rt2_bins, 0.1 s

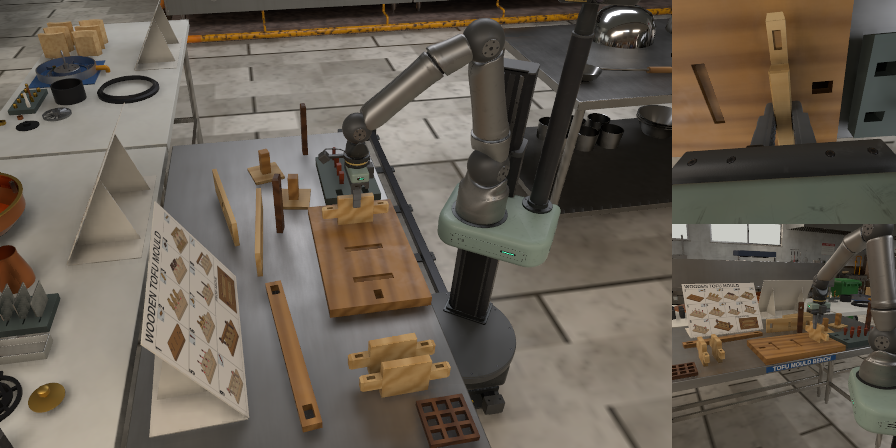R 288 -298 100, 0 0 -100, -81 -59 0, 18. Base. Camera 1421 211 969, -71 -36 -61, -45 90 -1

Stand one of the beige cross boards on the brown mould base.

0 128 128 128 128 128 128 177 128 128 128
